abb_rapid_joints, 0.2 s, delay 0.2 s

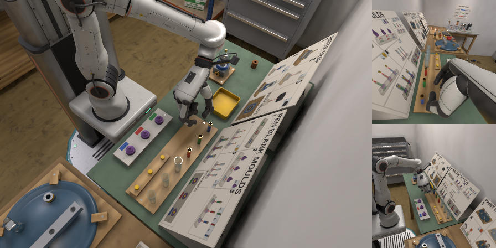R joints -38 -4 118 -75 107 130, 477 79 70, 45 -15 -88, -29 -96 1, 12, tips 24 43 154, 25 90 157, 9 62 105, -14 57 94, -31 56 84. Torso joints 297. Camera 673 -351 802, -27 45 -85, 81 58 6
MoveAbsJ [-37.5,-3.6,117.7,-75.2,106.8,129.7], vmax, fine, tool0;
g_MoveTo 12.1;
Set_thumb [24.4,42.8,154.1];
Set_index [24.6,90.5,156.7];
Set_middle [8.8,61.8,105.1];
Set_ring [-13.9,56.7,93.5];
Set_little [-30.6,55.6,84.3];
Set_torso [296.5];

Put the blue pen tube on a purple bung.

MoveAbsJ [-38.9,-1.0,115.1,-75.0,105.5,129.9], vmax, fine, tool0;
g_MoveTo 11.9;
Set_thumb [24.5,43.2,154.1];
Set_index [24.6,90.0,156.6];
Set_middle [8.6,61.5,104.9];
Set_ring [-13.9,56.6,93.5];
Set_little [-30.0,55.7,84.1];
